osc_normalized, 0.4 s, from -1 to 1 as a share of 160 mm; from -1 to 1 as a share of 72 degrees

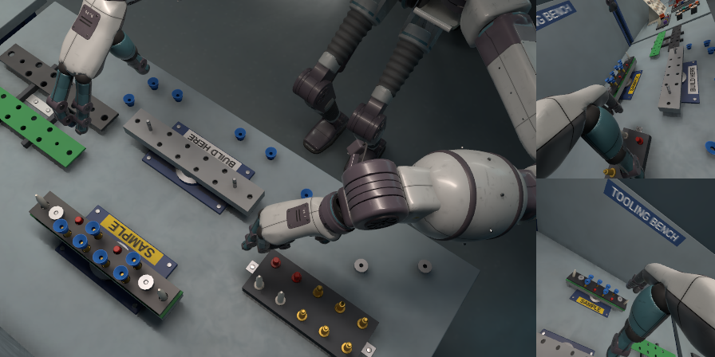R 837 -83 335, 0 0 -100, 100 0 0, 119, tips 21 -14 152, 30 130 154, 6 130 155. L 795 251 139, -1 -1 -100, -71 71 0, 83, tips 21 14 152, 22 -125 154, 8 -55 93. Base. Camera 1088 428 1058, -36 -27 -89, -63 78 2

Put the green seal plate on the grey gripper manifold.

[0.000, 0.000, 0.000, 0.000, 0.000, 0.000, -1.00, 0.000, 0.000, 0.000, 0.000, 0.000, 0.000, 0.000, 0.000, 0.000, 0.041, -0.035, -0.012, 0.016, -0.007, -0.017, -0.40, 0.000, 0.000, 0.000, 0.000, 0.000, 0.000, 0.000, 0.000, 0.000, 0.000, 0.000, 0.000]
